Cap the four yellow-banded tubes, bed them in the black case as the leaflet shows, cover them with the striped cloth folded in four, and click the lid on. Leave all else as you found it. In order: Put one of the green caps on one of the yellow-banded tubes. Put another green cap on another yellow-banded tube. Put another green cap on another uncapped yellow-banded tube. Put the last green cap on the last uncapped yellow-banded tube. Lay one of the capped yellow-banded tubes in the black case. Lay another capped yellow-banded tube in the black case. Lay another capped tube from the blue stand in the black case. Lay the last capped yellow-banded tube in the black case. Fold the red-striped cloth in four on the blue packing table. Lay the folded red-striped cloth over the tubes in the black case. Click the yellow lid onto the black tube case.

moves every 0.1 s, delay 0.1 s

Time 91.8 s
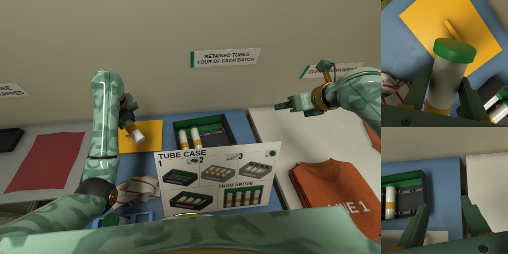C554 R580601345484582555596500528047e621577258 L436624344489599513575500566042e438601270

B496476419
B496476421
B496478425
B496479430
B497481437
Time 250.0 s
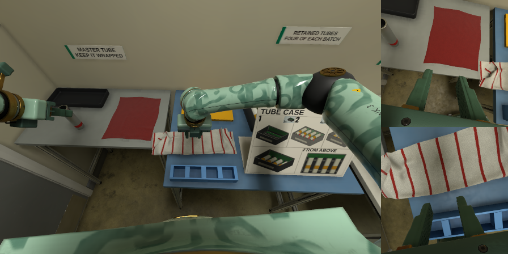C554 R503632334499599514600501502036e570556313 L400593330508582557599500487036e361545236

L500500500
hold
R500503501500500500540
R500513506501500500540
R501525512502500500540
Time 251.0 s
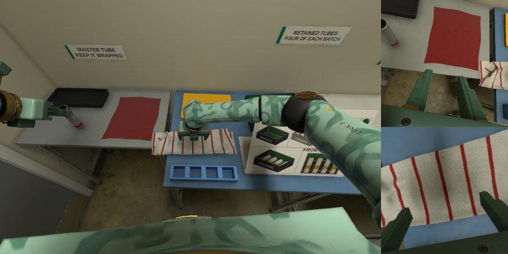C554 R503653343499598517600500503100e564568309 L400593330508582557599500486036e360544235

R501533512503500501500
R500524506
R500515502
hold
R500501500
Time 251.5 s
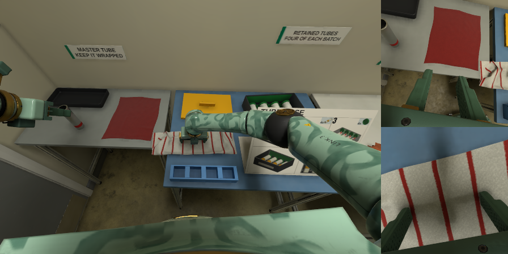C554 R503669349499598520600501503100e556577305 L400593330508582557599500486036e360544235

hold
hold
R500501500
R500502500
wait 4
R500502499
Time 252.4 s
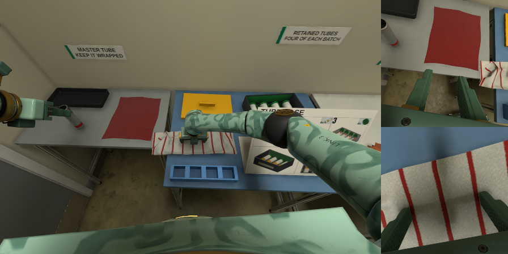C554 R504669349499598521600500503100e556577305 L400593330508582557599500486036e360544235

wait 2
R500502500500500501460
R500502500500500501460
R499502499500500501490
R499502499500500501490
R500502499500500501490
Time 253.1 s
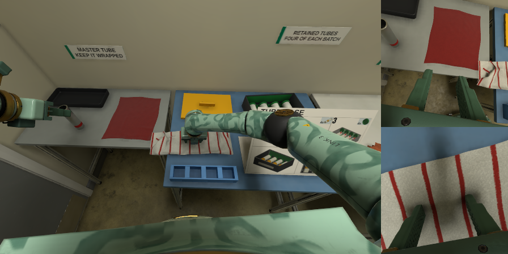C554 R504669349499598521600500503068e556577305 L400593330508582557599500486036e360544235

R500502499499500501490
R500502499499500501490
R500502499500500501490
R500502499500500501490
R500502499500500501490
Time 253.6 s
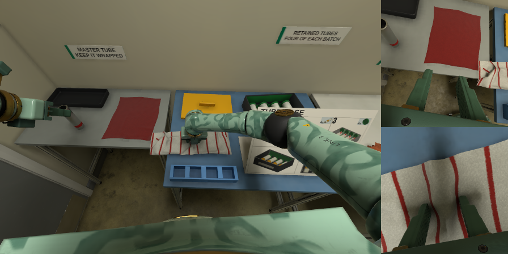C554 R504669349499598521600500503043e556577305 L400593330508582557599500486036e360544235

R499502499500500501490
R499502499500500500490
R499502499500500500490
R500502499500500501490
R500502499500500501491
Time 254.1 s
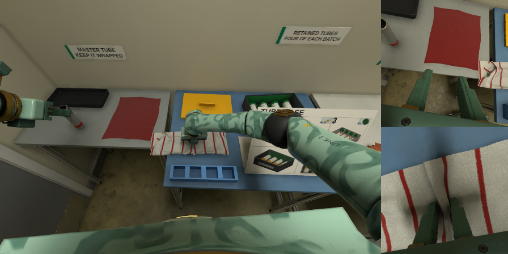C554 R503669349499598521600500503018e556577305 L400593330508582557599500486036e360544235

R500502499500500500493
R500502499499500500495
hold
hold
hold
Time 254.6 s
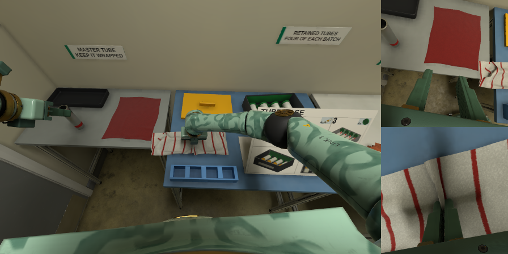C554 R503669349499598520600501503003e556578305 L400593330508582557599500486036e360544235

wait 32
R501502499500500500540
R501502499500500499540
R501502499500500498540
R501502499500500499522
hold
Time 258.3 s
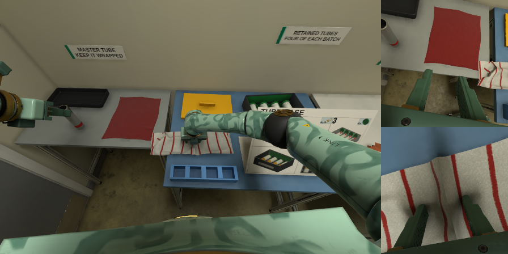C554 R503669349499598521600500503051e555578305 L400593330508582557599500486036e360544235

hold
hold
R501502500
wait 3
R501502500500500500536
R501503500
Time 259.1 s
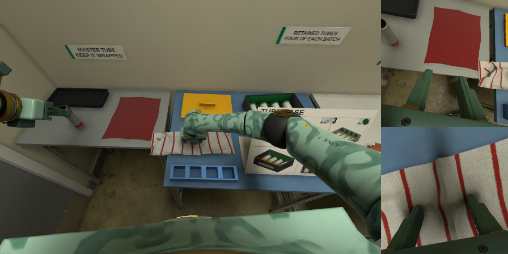C554 R503669349500598521600499503064e555578305 L400593330508582557599500486036e360544235

hold
hold
R500503499500500500500
R500503499500500499500
R500503499500500498500
hold
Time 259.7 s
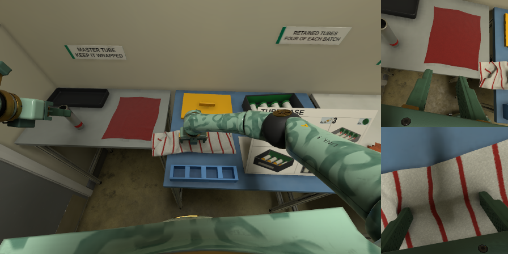C554 R503669349501598521600498503099e555578305 L400593330508582557599500486036e360544235

R501503499
hold
hold
hold
R500497499500500500500
R500494499500500499500
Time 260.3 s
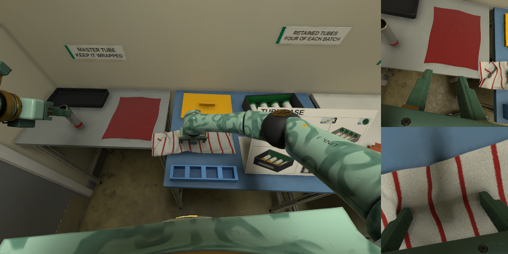C554 R503669349501598521600498503099e554578305 L400593330508582557599500486036e360544235

R497493500
R492495500
R490497500
R491500500
R494505500
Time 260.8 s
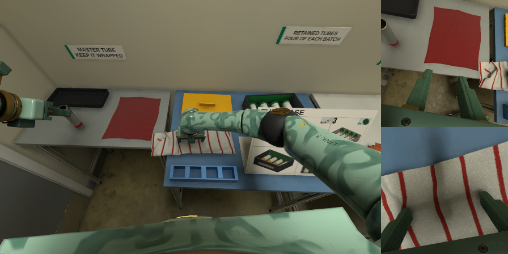C554 R501666349502598521600497503099e553577305 L400593330508582557599500486036e360544235

R498508500
R500507499
R501504500
R501504500
hold
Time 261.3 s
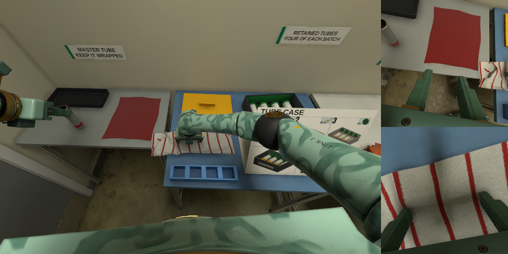C554 R499669349501598521600498503099e550578304 L400593330508582557599500486036e360544235

hold
hold
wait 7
R501494500500500499490
R501489500500500499490
R498491500500500499475
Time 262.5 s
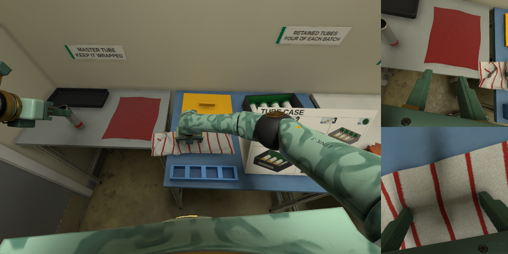C554 R499668349501598521600498504089e551578304 L400593330508582557599500486036e360544235

R496498498
R497504499
R499508500
R501509500
R501508500
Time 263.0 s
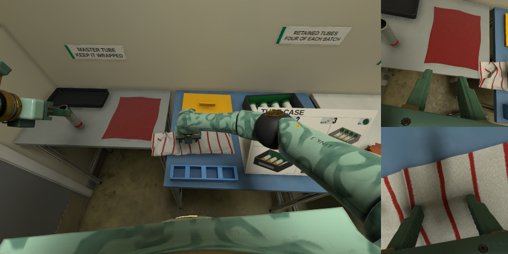C554 R498668349502598521600497504064e549578304 L400593330508582557599500486036e360544235

hold
R501504499
L500500501
hold
hold
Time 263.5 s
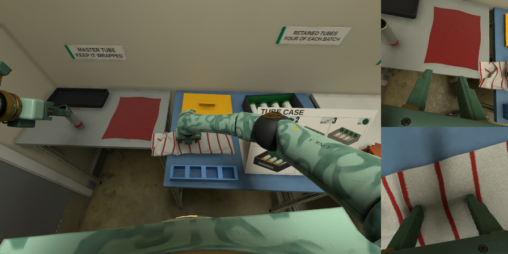C554 R498669349501598521600498504064e549578303 L400593330508582557599500486036e360544235

hold
hold
hold
R501504500500500500500
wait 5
R501504499500500500490
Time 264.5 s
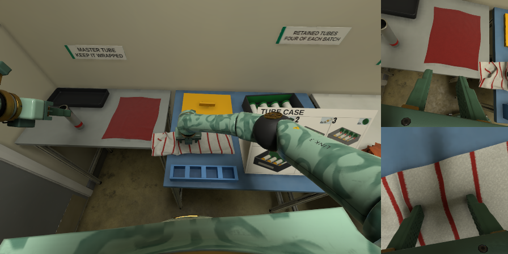C554 R498669349501598521600499504064e549578303 L400592330508582557599500486036e360544236

R501504500500500500490
R501504500500500500490
R501504500500500499490
R501504499500500499490
R501504499500500500490
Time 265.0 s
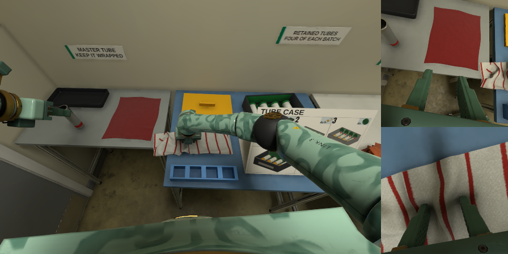C554 R498669349501598521600498504035e549579303 L400592330508582557599500486036e360544236

R502504499500500500490
R502504499500500500490
R502504500500500499490
R502504500499500499490
R501504500500500500492
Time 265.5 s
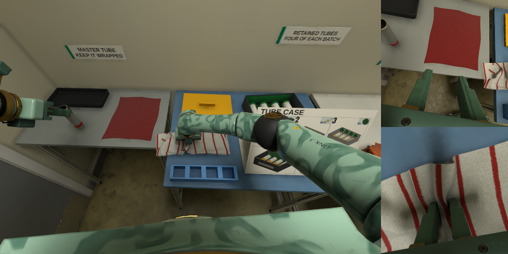C554 R498669349501598521600499504016e549579303 L400592330508582557599500486036e360544236

R501504499500500500492
R501504499500500500495
R501504499500500500495
hold
hold
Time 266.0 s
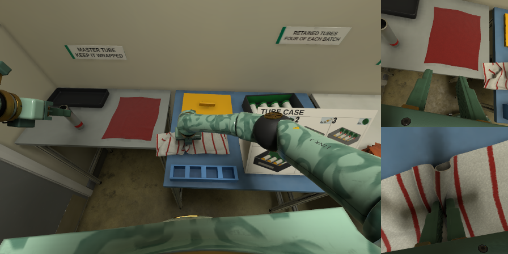C554 R498669349501598521600499504008e549579303 L400592330508582557599500486036e360544236

hold
hold
R501504500
R501503500
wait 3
R501503500
hold
hold
R501502501
hold
R501501501
hold
R501500500
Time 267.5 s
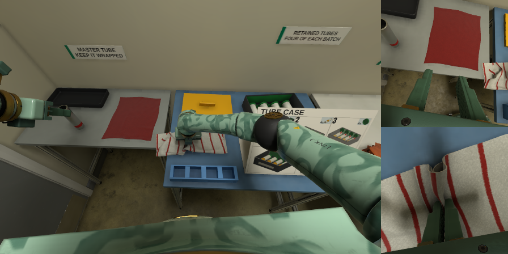C554 R498669349501598521600499504004e549578303 L400592330508582557599500486036e360544235

hold
hold
hold
R501490500
R501480500
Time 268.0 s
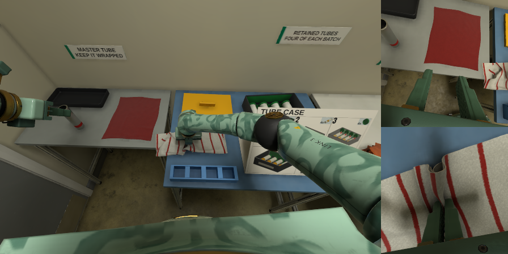C554 R498668349501598521600499504004e550578303 L400592330508582557599500486036e360544235

R502472500
R502469499499500500500e514482511
R502467500
R502466501
R503465502
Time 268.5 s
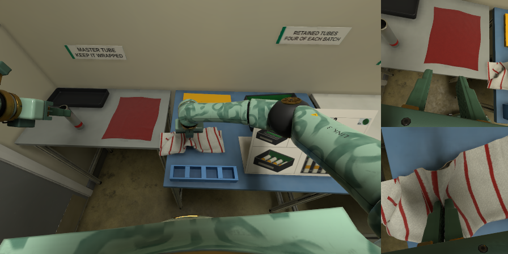C554 R499653349500598521600499504004e557571308 L400593330508582557599500486036e360544235

R503464503
R504463504
R504461505
R505460507
R505460507
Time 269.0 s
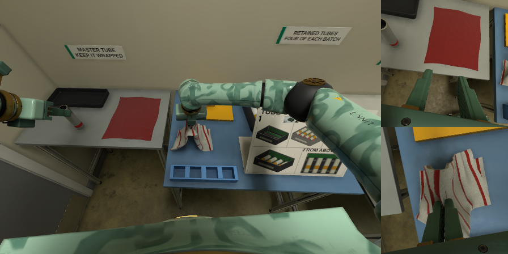C554 R501636351500598521600499504004e564561312 L400593330508582557599500486036e360544235

R505460507
R504461507
R504467506e504477504
R503475505
R502486502
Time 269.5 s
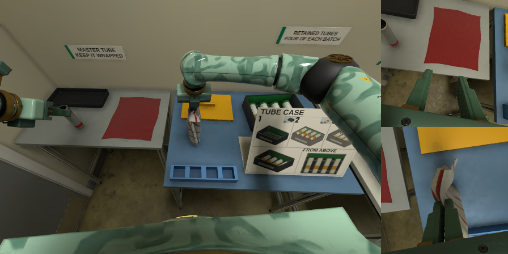C554 R503616355500598521600499504004e567550315 L400593330508582557599500486036e360544235

hold
R500499500
hold
hold
hold
